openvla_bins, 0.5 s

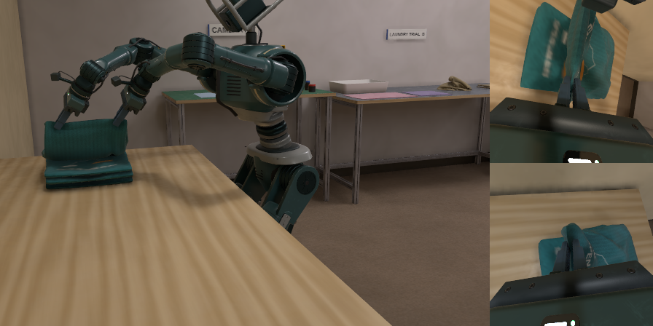R -599 -124 1657, -60 76 25, -30 -50 81, 8. L -426 -139 1713, -59 74 32, -29 -56 77, 7. Base. Camera 1269, -1 -97 -24

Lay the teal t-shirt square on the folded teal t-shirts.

133 139 117 131 128 129 10 133 139 117 132 128 130 12 128 128 128
